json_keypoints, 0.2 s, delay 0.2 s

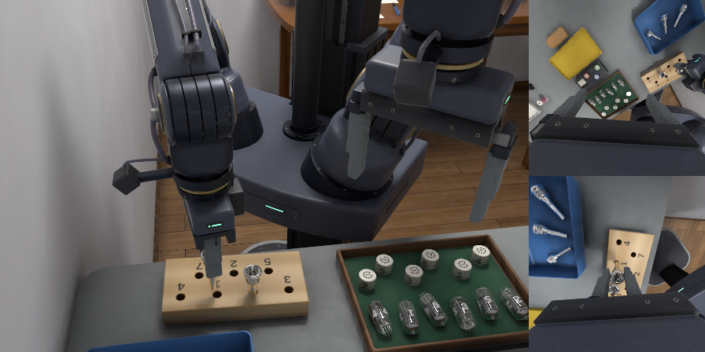R 434 124 99, 0 0 -100, -64 -77 0, 25. L 398 356 296, 0 0 -100, 0 -100 0, 110. Camera 816 463 605, -67 -45 -59, -55 83 0
{"right": {"points": [434.0, 124.0, 219.1, 448.1, 141.4, 99.1, 419.2, 106.9, 99.1]}, "left": {"points": [398.6, 356.7, 415.7, 398.4, 291.5, 295.8, 398.5, 421.5, 295.6]}}

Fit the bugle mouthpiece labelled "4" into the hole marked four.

{"right": {"points": [461.3, 91.7, 222.9, 471.0, 103.6, 102.9, 450.5, 79.3, 103.0]}, "left": {"points": [398.7, 356.4, 415.6, 398.6, 291.4, 295.7, 398.7, 421.4, 295.6]}}
